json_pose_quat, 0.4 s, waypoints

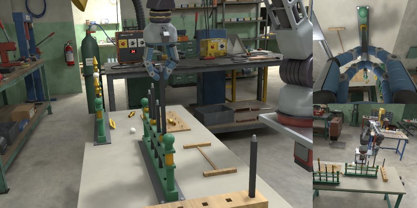R 850 110 373, 2 -17 -98, 100 -1 2, 5, tips 18 -11 145, 18 10 146, -18 4 146, -18 -5 145. Base. Camera 1014 917 505, -18 -95 -26, -98 20 -5
{"arm": {"position": [0.850, 0.110, 0.373], "rotation": [0.069, 0.707, 0.702, -0.054], "gripper": 0.005, "thumb": [0.018, -0.011, 0.145], "index": [0.018, 0.010, 0.146], "middle": [-0.018, 0.004, 0.146], "ring": [-0.018, -0.005, 0.145]}, "base": [0.000, 0.000, 0.000]}

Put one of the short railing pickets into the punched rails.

{"arm": {"position": [0.850, 0.110, 0.363], "rotation": [0.068, 0.707, 0.702, -0.053], "gripper": 0.000, "thumb": [0.018, 0.023, 0.122], "index": [0.018, -0.038, 0.106], "middle": [-0.018, -0.041, 0.103], "ring": [-0.018, 0.039, 0.105]}}
